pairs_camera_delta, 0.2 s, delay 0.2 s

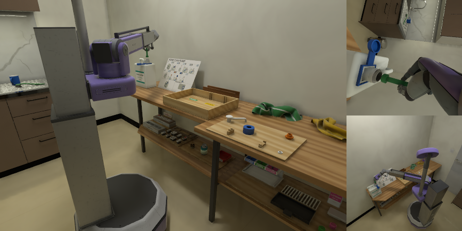R -243 -599 1835, 12 24 96, -99 -8 14, 0, tips 15 35 122, 16 59 122, 7 33 70, -8 29 64, -17 31 56. Base. Camera 1254, -2 -93 -37

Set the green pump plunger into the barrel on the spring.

position x=-1 y=+8 z=+3 rotation rx=-0.1 ry=+0.2 rz=-0.5 grip=+1 thumb thumb_x=+2 thumb_y=+13 thumb_z=-5 index index_x=+2 index_y=-13 index_z=-4 middle middle_x=+0 middle_y=+0 middle_z=+0 ring ring_x=+0 ring_y=+0 ring_z=-2 little little_x=+1 little_y=+0 little_z=+1 | base forward=+0 left=+0 turn_left=+0.0
